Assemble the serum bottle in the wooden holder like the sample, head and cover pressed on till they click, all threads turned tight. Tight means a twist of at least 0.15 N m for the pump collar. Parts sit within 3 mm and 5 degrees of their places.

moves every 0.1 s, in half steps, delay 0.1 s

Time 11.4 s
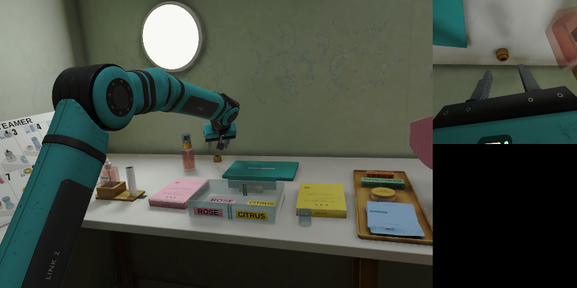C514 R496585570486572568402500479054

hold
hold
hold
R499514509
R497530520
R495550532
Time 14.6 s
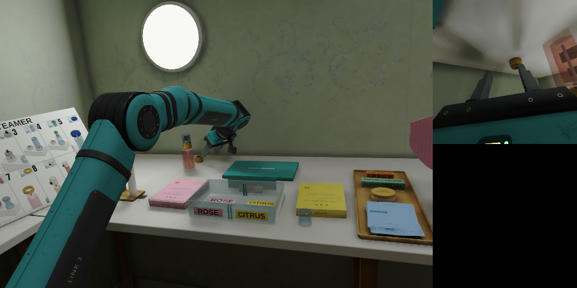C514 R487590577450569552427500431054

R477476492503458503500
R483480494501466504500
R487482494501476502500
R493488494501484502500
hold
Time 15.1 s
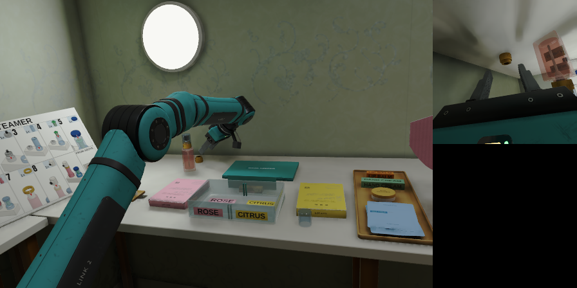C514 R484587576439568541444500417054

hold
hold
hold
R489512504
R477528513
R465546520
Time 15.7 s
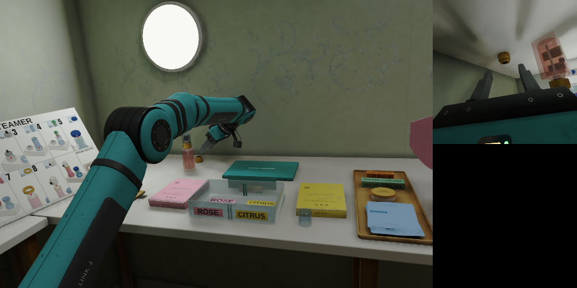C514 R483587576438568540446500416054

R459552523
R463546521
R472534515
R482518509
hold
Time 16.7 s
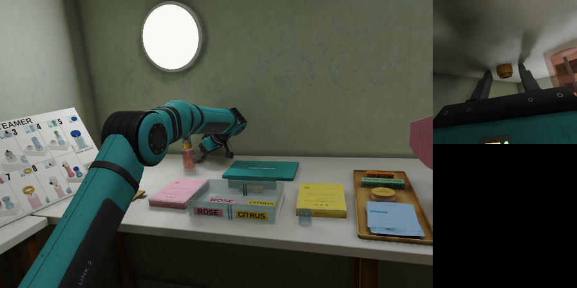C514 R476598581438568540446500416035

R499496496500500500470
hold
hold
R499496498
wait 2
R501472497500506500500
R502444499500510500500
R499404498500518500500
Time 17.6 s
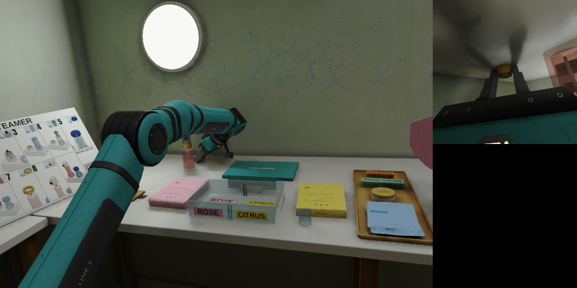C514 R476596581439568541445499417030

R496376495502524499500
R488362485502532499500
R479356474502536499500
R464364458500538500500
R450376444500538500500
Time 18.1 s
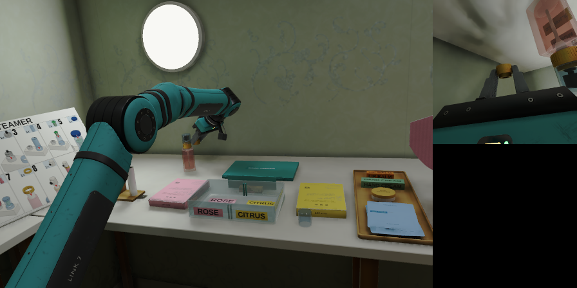C514 R474573579447567551430500428030

R435396429500538500500
R424414416502538499500
R413438405500536500500
R410456398499536498500
R406474393499532498500
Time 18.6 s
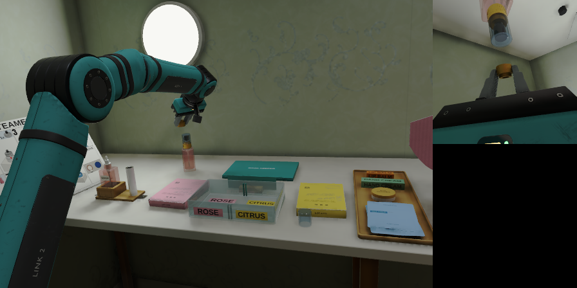C514 R460555565461567563414500448030

R403482392499530498500
R403488390500530500500
R403490390500530500500
R402490388500530500500
R402490388500528500500
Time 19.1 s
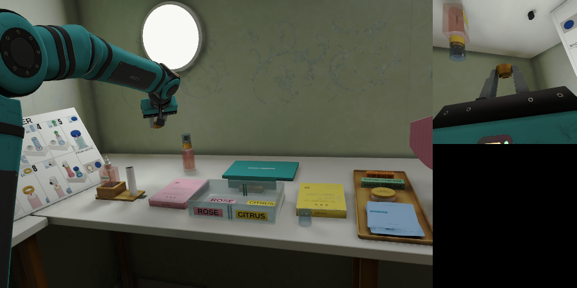C514 R442553545476567570405500468030

R403492390500528500500
R403496390498528501500
R405508391498530501500
R409522394500530500500
R418538408500528500500
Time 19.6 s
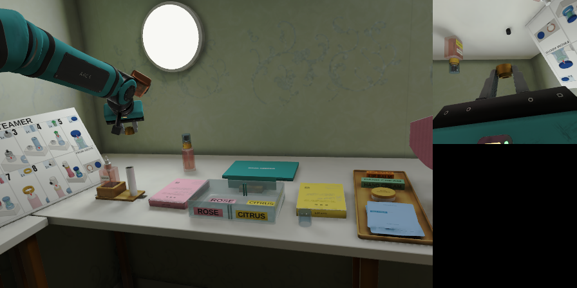C514 R423553524490567573401500487030

R430546422500524500500
R449546441500518500500
R464538458500514500500
R479522474
hold
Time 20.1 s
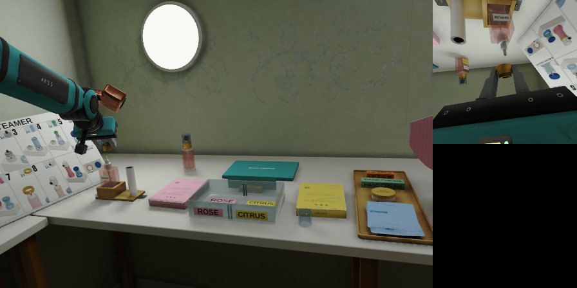C514 R411561511501567574400500502030

R495502493
hold
hold
hold
R500514496
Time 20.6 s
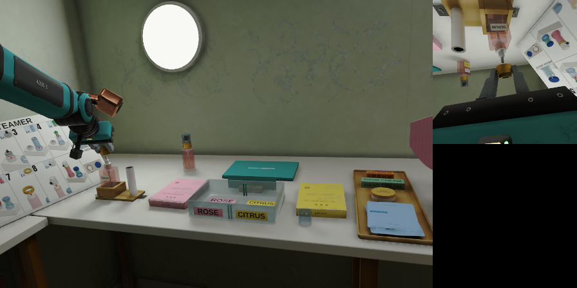C514 R410562510502567574400500503030

R500532496
R500544496
R499544498
R499536498
R499530498
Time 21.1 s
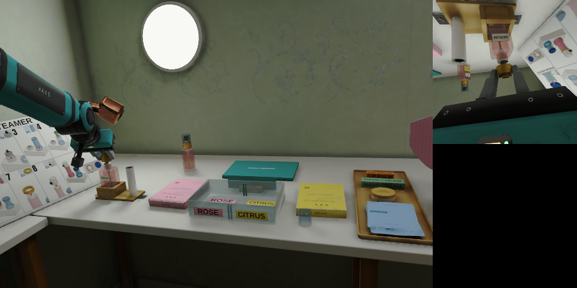C514 R410570510502567574400500503030

R501518497
R501508497500500500516
hold
hold
hold
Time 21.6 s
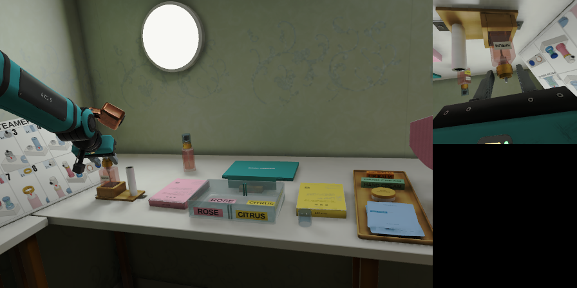C514 R410573510502567574400500503046

R499496498498500501500
R499496496492498501500
R499498498485494500500
R499500498474490500500
R497502499463486499500
R497502497457484500500
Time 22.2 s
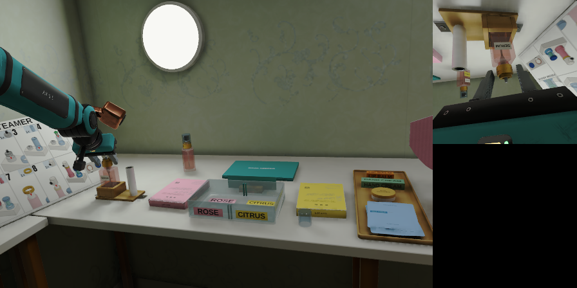C514 R410573510500574567400500500046

R498502494454482499500
R498500494454482497500
R500498494453482495500
R500498496454482492500
R500498496454482492500
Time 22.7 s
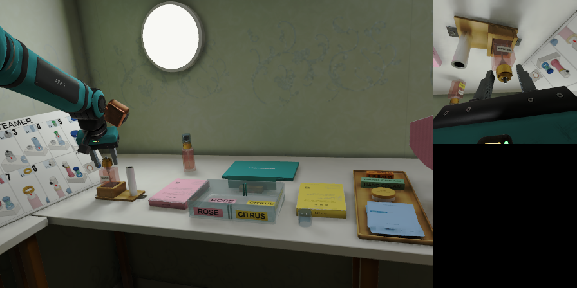C514 R410574510495591541401500488046

R500498494454482492500
R502498493454484492500
R502498495458484491500
R502496495464486491500
R502496495471488492500
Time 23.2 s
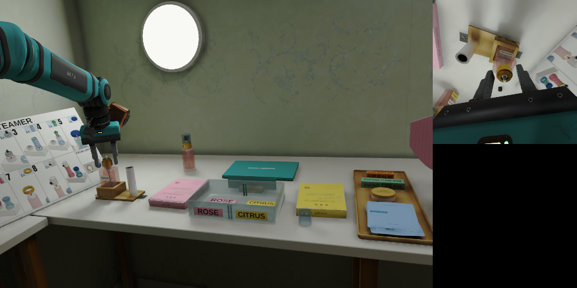C514 R410574509497599512403500476046

R500496496479492495500
R500496496488496496500
hold
hold
R499498498
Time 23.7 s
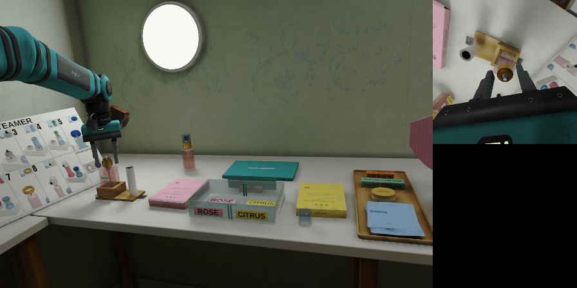C514 R410574509500600500404500472046

hold
hold
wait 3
R501498497500500500460
R501498497500500500460
R501496497500500500460
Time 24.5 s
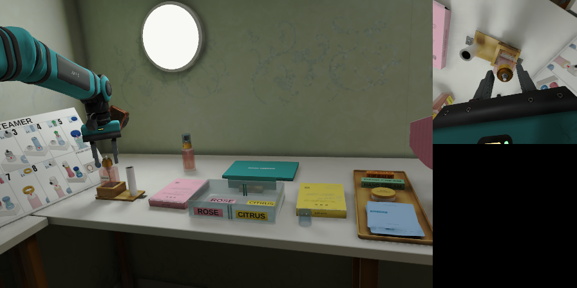C514 R410574509500600500404500472031

R499496498500500500490
R499496498500500500490
R499498498500500500490
R499500498500504500500
R499502498500526500500
R499502498500554500500
R501502497500590500500
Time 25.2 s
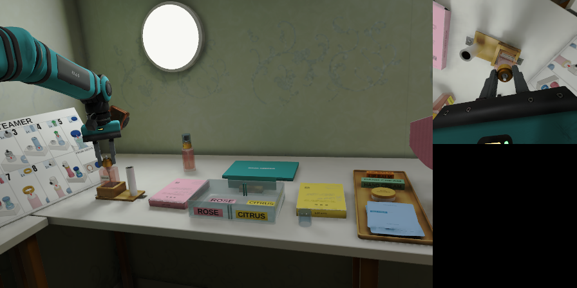C514 R410574509500600500402500478030

R501502497500618500500
R501502497500636500500
R501502497500644500500
R499502498500646500500
R499502498500646500500
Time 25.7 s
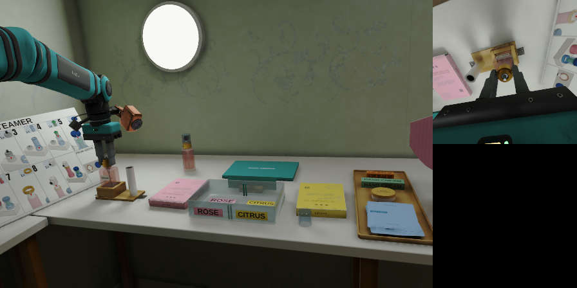C514 R410574509500600500417500555030

R499502498500646500500
R501502497500648500500
R501502497500648500500
R501502497500648500500
R501502497500648500500
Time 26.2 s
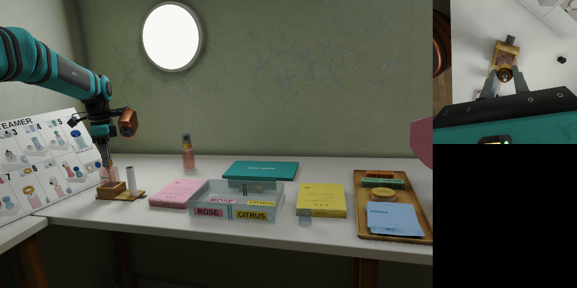C514 R410574509500600500510500600030

R501502497500648500500
R501502497500648500500
R501502497500644500500
R501502497500630500500
R500502496499608498500
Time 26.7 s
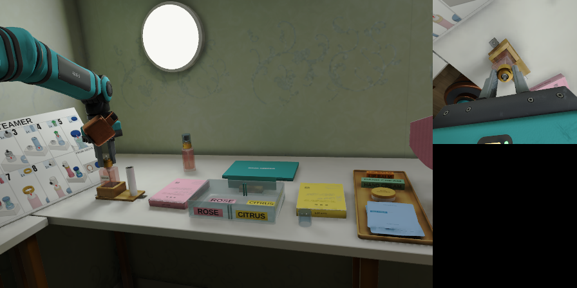C514 R410574509499600500583500556030

R500502496499572498500
R500502496500540500514
hold
hold
R499496498
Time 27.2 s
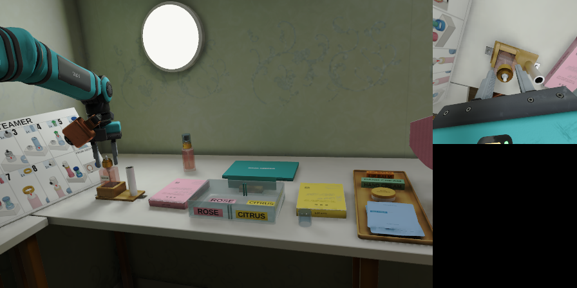C514 R410575509499600500598501519044

hold
hold
hold
R501498497500472500500
R501498497500442500500
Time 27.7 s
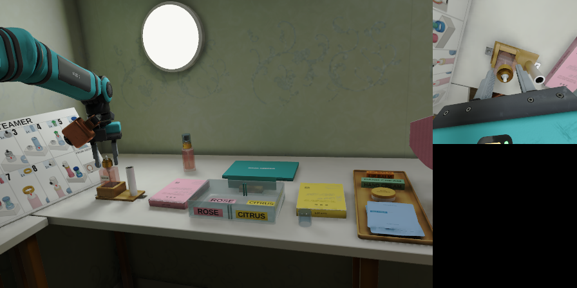C514 R410575509499600500598501519044

R501498497500404500500
R499496498502378499500
R499496498502360499500
R499496496502352499500
R499496496499348498500
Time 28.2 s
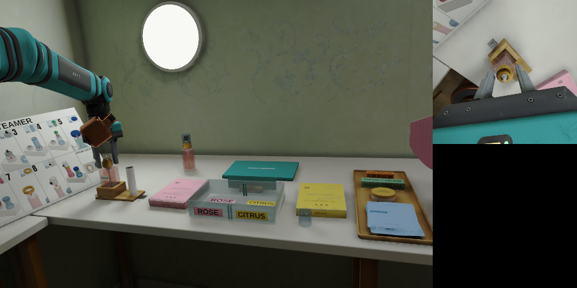C514 R410575509499600500563500578044

R499496498499348498500
R499496498500348500500
R499498498500348500500
R501498497503348501500
R501498497502348499500
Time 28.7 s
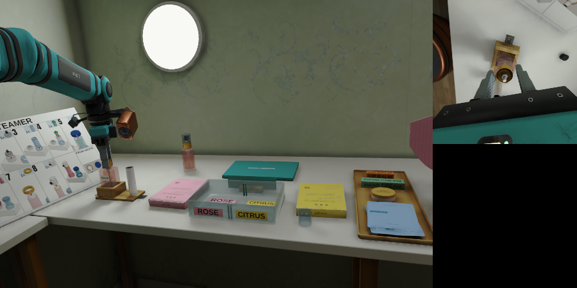C514 R410575509500600499466501594044

R501496497502348499500
R499496498502348499500
R499496496500348500500
R499498496500348500500
R501498497500348500500
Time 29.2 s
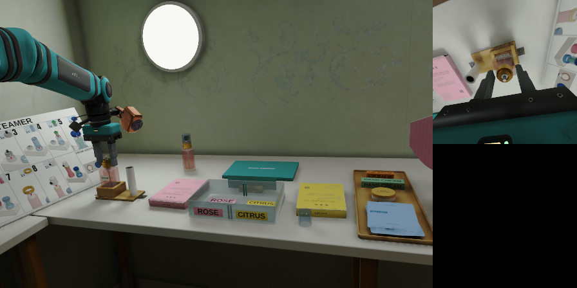C514 R410575509500600500402500519044

R501498497501348502500
R501496497501348502500
R499496498501348502500
R499496498500348500500
R499496498500348500500
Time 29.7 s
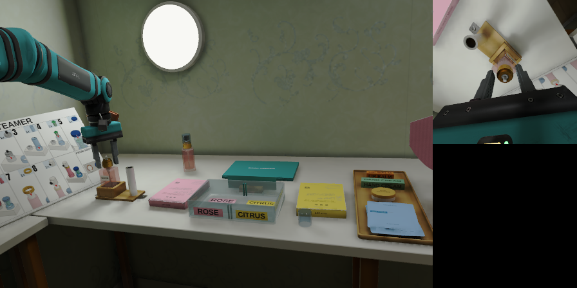C514 R410575509500600500433500426044

R499496498500348500500
R499496498500348500500
R501498497500348500500
R501498497500348500500
R501498497498348501500
